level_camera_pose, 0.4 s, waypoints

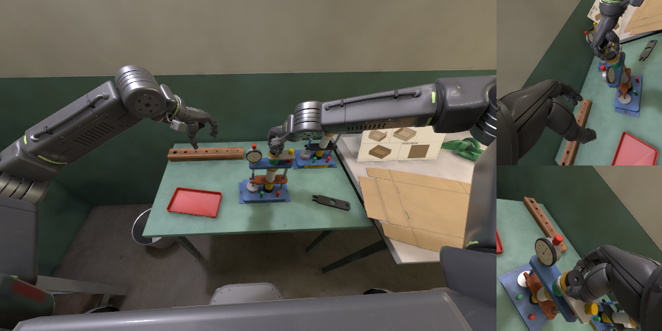R 93 404 408, 0 100 0, -37 0 93, 27, tips 14 19 104, 20 58 105, 4 58 105, -9 35 47, -18 35 43. L -128 325 370, 0 100 0, -61 0 -79, 56, tips 13 -5 105, 20 -73 105, 5 -73 105, -8 -33 55, -18 -33 50. Base. Head -3 50. Camera 688, 0 77 64, 100 0 0
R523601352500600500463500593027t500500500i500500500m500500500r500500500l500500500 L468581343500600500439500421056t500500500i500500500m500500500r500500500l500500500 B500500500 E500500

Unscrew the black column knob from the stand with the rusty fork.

R524601352500600500454500589019t501500500i500499500m500499500l501499501 Ll501500500
